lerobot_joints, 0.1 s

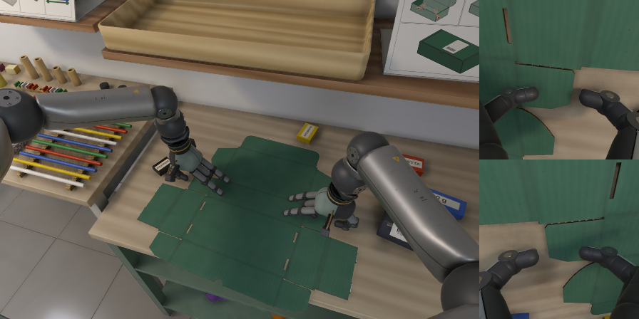R joints 79 40 -83 81 -80 -8 41, 613 -234 17, 10 10 -99, 3 99 10, 44, tips 0 -32 129, 23 102 129, 0 30 131, -23 102 129. L joints 95 24 -114 73 -65 15 49, 627 156 10, 0 -11 -99, 4 99 -11, 44, tips 0 32 129, 23 -103 129, 0 -30 130, -23 -103 129. Torso joints 694. Base. Camera 142 -216 763, 61 27 -75, 35 -94 -6
{"right_j1.pos": 79.0, "right_j2.pos": 39.8, "right_j3.pos": -83.1, "right_j4.pos": 81.3, "right_j5.pos": -80.0, "right_j6.pos": -7.8, "right_j7.pos": 41.5, "right_grip.pos": 35, "right_thumb_x.pos": 0.0, "right_thumb_y.pos": -31.9, "right_thumb_z.pos": 128.6, "right_index_x.pos": 23.0, "right_index_y.pos": 102.4, "right_index_z.pos": 128.9, "right_middle_x.pos": 0.0, "right_middle_y.pos": 29.6, "right_middle_z.pos": 130.7, "right_ring_x.pos": -23.0, "right_ring_y.pos": 102.4, "right_ring_z.pos": 128.9, "left_j1.pos": 95.3, "left_j2.pos": 23.7, "left_j3.pos": -114.0, "left_j4.pos": 72.7, "left_j5.pos": -65.2, "left_j6.pos": 15.0, "left_j7.pos": 48.6, "left_grip.pos": 35, "left_thumb_x.pos": 0.0, "left_thumb_y.pos": 31.8, "left_thumb_z.pos": 129.0, "left_index_x.pos": 23.0, "left_index_y.pos": -102.7, "left_index_z.pos": 129.1, "left_middle_x.pos": 0.0, "left_middle_y.pos": -30.0, "left_middle_z.pos": 130.4, "left_ring_x.pos": -23.0, "left_ring_y.pos": -102.7, "left_ring_z.pos": 129.1, "t1.pos": 694.1, "forward.pos": 0.0, "left.pos": 0.0, "turn_left.pos": 0.0}

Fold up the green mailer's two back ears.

{"right_j1.pos": 79.8, "right_j2.pos": 39.7, "right_j3.pos": -85.6, "right_j4.pos": 81.5, "right_j5.pos": -78.2, "right_j6.pos": -7.0, "right_j7.pos": 42.0, "right_grip.pos": 35, "right_thumb_x.pos": 0.0, "right_thumb_y.pos": -31.9, "right_thumb_z.pos": 128.6, "right_index_x.pos": 23.0, "right_index_y.pos": 102.4, "right_index_z.pos": 128.9, "right_middle_x.pos": 0.0, "right_middle_y.pos": 30.4, "right_middle_z.pos": 130.6, "right_ring_x.pos": -23.0, "right_ring_y.pos": 102.5, "right_ring_z.pos": 128.9, "left_j1.pos": 94.9, "left_j2.pos": 23.4, "left_j3.pos": -114.0, "left_j4.pos": 72.3, "left_j5.pos": -65.0, "left_j6.pos": 14.9, "left_j7.pos": 48.6, "left_grip.pos": 35, "left_thumb_x.pos": 0.0, "left_thumb_y.pos": 31.9, "left_thumb_z.pos": 128.9, "left_index_x.pos": 23.0, "left_index_y.pos": -103.0, "left_index_z.pos": 129.2, "left_middle_x.pos": 0.0, "left_middle_y.pos": -30.3, "left_middle_z.pos": 130.5, "left_ring_x.pos": -23.0, "left_ring_y.pos": -103.0, "left_ring_z.pos": 129.2, "t1.pos": 692.2, "forward.pos": 0.1, "left.pos": 0.0, "turn_left.pos": 0.0}
